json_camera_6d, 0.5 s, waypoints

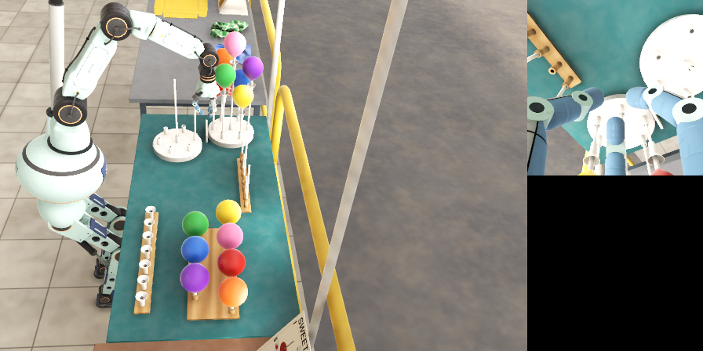R -229 -258 2052, -8 75 65, -56 -58 59, 24, tips 0 -20 146, 17 10 146, -17 10 146. Base. Camera 1435, 8 -76 -65
{"arm": {"position": [-0.229, -0.258, 2.052], "rotation": [-0.822, 0.319, -0.472, -0.563, -0.575, 0.593], "gripper": 0.024, "thumb": [0.000, -0.020, 0.146], "index": [0.017, 0.010, 0.146], "middle": [-0.017, 0.010, 0.146]}, "base": [0.000, 0.000, 0.000]}

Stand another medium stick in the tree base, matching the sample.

{"arm": {"position": [-0.065, -0.154, 1.991], "rotation": [-0.932, 0.149, -0.331, -0.350, -0.617, 0.705], "gripper": 0.024, "thumb": [0.000, -0.021, 0.146], "index": [0.017, 0.010, 0.146], "middle": [-0.017, 0.010, 0.146]}, "base": [0.000, 0.000, 0.000]}
